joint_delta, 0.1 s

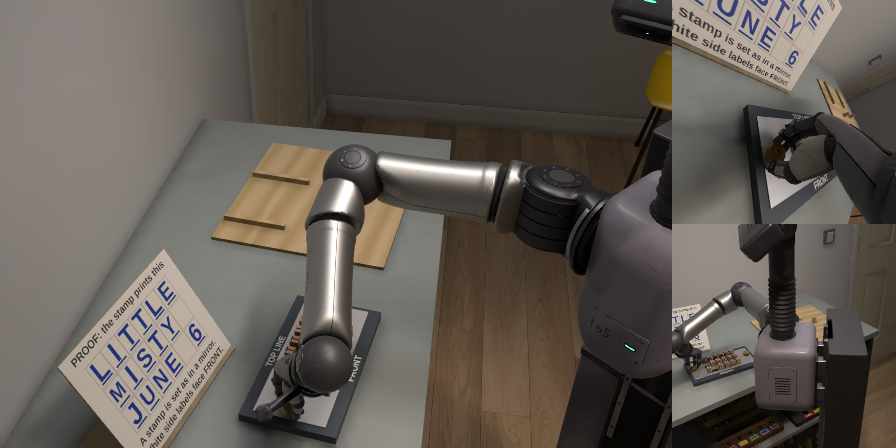R joints 96 60 66 108 -109 -104 154, 427 -300 35, 0 0 -100, -27 -96 0, 19, tips 12 23 104, 20 55 105, 5 55 105, -8 36 47. Torso joints 790. Base. Camera 857 315 935, -51 -61 -61, -77 64 0

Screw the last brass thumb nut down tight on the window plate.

R501502499503497501495486t500504500i499499500m500498500r500501500 B500500500
